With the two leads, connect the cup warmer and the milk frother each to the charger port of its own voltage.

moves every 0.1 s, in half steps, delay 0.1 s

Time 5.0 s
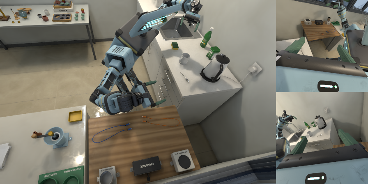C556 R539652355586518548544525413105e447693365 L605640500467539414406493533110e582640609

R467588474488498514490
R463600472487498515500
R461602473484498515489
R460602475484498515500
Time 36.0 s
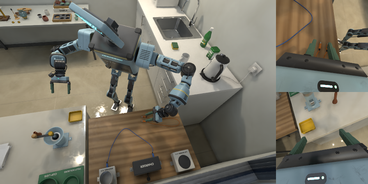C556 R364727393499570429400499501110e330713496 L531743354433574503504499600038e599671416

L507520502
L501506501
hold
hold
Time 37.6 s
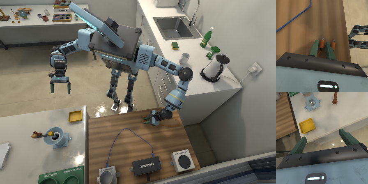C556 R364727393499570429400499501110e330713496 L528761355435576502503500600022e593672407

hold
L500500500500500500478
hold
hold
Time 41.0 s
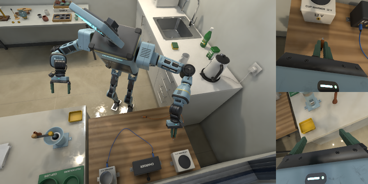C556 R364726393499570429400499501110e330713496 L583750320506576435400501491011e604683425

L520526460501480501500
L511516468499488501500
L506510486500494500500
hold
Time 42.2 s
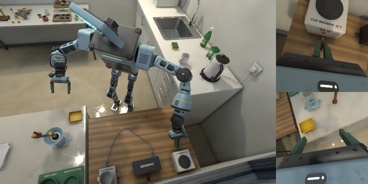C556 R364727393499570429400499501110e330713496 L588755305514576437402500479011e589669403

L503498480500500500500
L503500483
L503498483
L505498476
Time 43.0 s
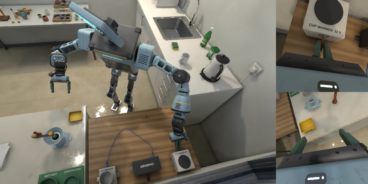C556 R363726394499570429400499501110e330713496 L589755302514579440402500478011e584669397

hold
hold
hold
L503496480
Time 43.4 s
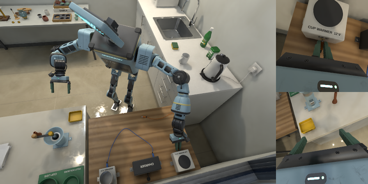C556 R363726394499570429400499501110e330713496 L589756300514578439402500478011e583669396

L502496490
L501494499
L503492503
L501496504
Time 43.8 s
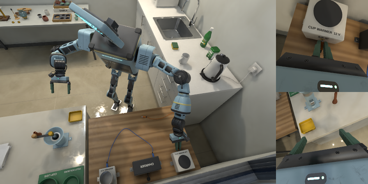C556 R364727393499570429400499501110e330713496 L589755300514576437402500478011e584668397

L501500504
hold
hold
hold
hold
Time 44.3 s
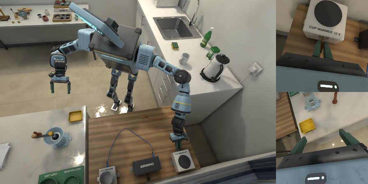C556 R364727393499570429400499501110e330713496 L589755301514576437402500478011e585668398

hold
L501500501
hold
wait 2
L500500500503500500500
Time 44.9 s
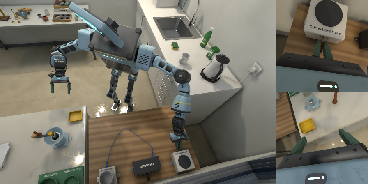C556 R364727393499570429400499501110e330713496 L590755301514576437402500478011e585668398

Le490492493
L500498497504500502500
L499498496504500502500
L500500497504500502500
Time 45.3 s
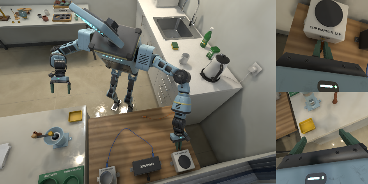C556 R364727393499570429400499501110e330713496 L590754300514578439402500478011e584667397

L502502496503500500500
L502500490
L500500489
hold
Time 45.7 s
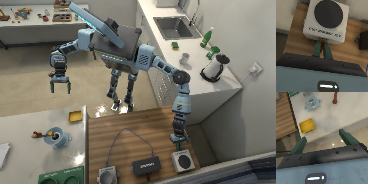C556 R364727393499570429400499501110e330713496 L590755299513579440402500478011e583668396

L503500494
hold
hold
L502500490
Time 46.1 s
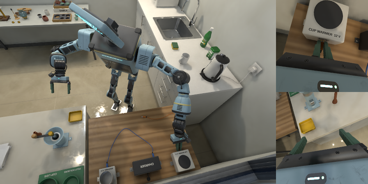C556 R364727393499570429400499501110e330713496 L590755299513579440402500478011e582668396

L502498484
L502498484
hold
hold
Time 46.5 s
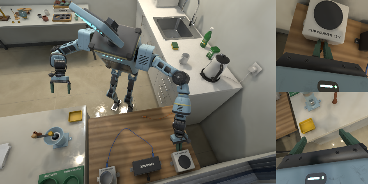C556 R364726393499570429400499501110e330713496 L590755299513580441402500478011e582669395

L502500493
L500500500497500500510
L500500500497500500507
hold
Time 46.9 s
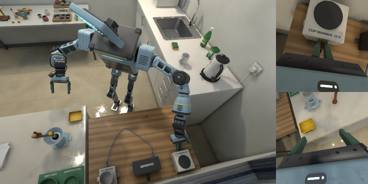C556 R364727393499570429400499501110e330713496 L590755299513579440402500478019e582668396

L500500500
L500500503
L498502516
L495504530
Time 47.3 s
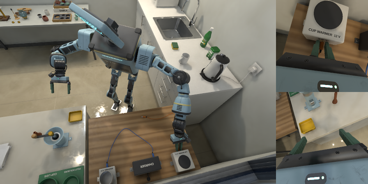C556 R364727393499570429400499501110e330713496 L590755299513579440402500478018e582668396

L493506534
L495508532
L497506520
hold
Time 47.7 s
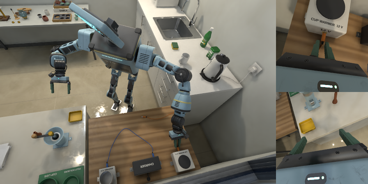C556 R364727393499570429400499501110e330713496 L589756306513579440402500478018e585665400

hold
L500498500500500500482
hold
hold
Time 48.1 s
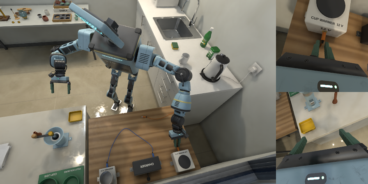C556 R364727393499570429400499501110e330713496 L588756306513579440402500478010e586665400

hold
L501500499
L502500493
L502500487
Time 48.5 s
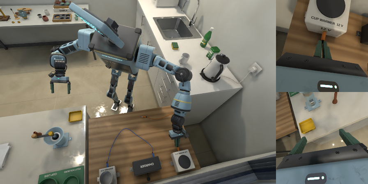C556 R364727393499570429400499501110e330713496 L588756307513579440402500478005e586665400

L503500480
L504500475
L504500475
L505498470
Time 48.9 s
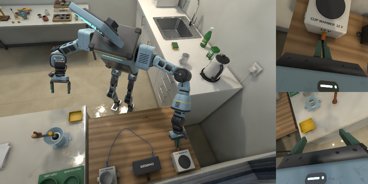C556 R364726393499570429400499501110e330713496 L588756306513580441402500478006e584665399

hold
hold
L505500479
L503498489
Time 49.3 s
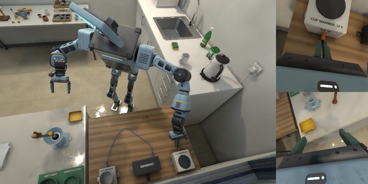C556 R364726394499570429400499501110e330713496 L588756306513580442402500478006e584666398

L503500497496500498500
L500500503
L500500506
hold
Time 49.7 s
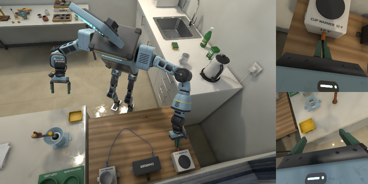C556 R364727393499570429400499501110e330713496 L588756306514579440402500478005e585665399

hold
L499498501500500500500
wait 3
L500500503500500500522
hold
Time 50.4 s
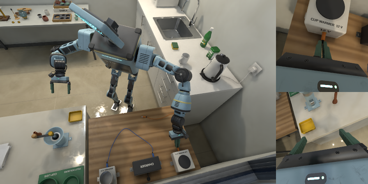C556 R364727393499570429400499501110e330713496 L589756306514579440402500478005e585665399

hold
hold
L500498500
L500486508
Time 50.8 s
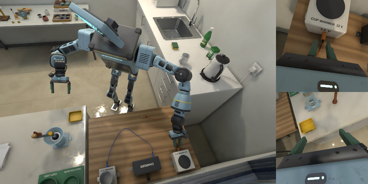C556 R364727393499570429400499501110e330713496 L589756306514579440402500478027e585665400

L499472523
L490460537500508500500
L478454543500518500503
L468466542500526500500
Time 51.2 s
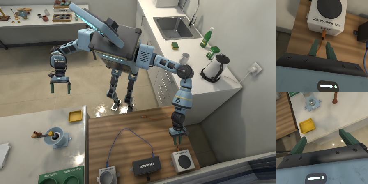C556 R364727393499570429400499501110e330713496 L587750310512579439402500481027e590662406

L461484537500534500500e526494539
L461494534500536503500e516490529
L462494533500536503503e509482524
L461492534500536500500
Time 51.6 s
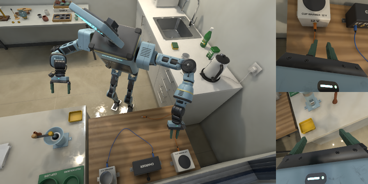C556 R364727393499570429400499501110e330713496 L579745319497579438400500504030e597661416

L462492536500538500500
L462494536499538501500
L462496536499538501503
L461496537500538500500
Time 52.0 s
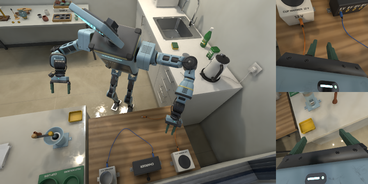C556 R364727393499570429400499501110e330713496 L571744326480578441405499532033e600661422

L461498537500538500500
L461498537499538501500
L462500539499538501500
L462502539500538500500
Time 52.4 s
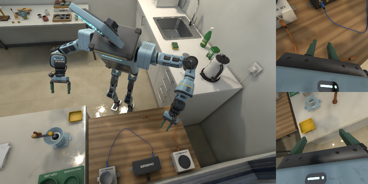C556 R364727393499570429400499501110e330713496 L562743334463578449418499557036e604666428

L464502537500536500500
L465502539500536500500
L465504539499538501500
L465506539499538501500
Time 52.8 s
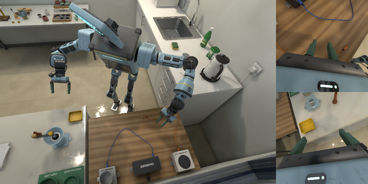C556 R364727393499570429400499501110e330713496 L554743343450577461437499578036e605668430

L465508539499536501500
L466510540500536500500
L466508540500538500500
L465508539499538501500
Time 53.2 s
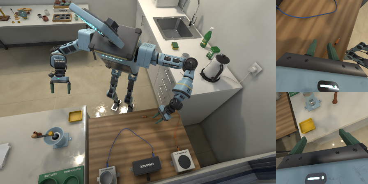C556 R364727393499570429400499501110e330713496 L546745351441577476461499592036e605671430

L465510539499536501500
L468510539500534500500
L471508536500534500500
L477506530500528500500
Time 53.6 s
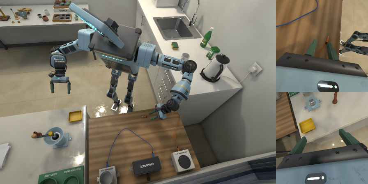C556 R364727393499570429400499501110e330713496 L538747360436576492488500599036e605676428

L484504521500518500500
L493502510500510500500
hold
L500500500
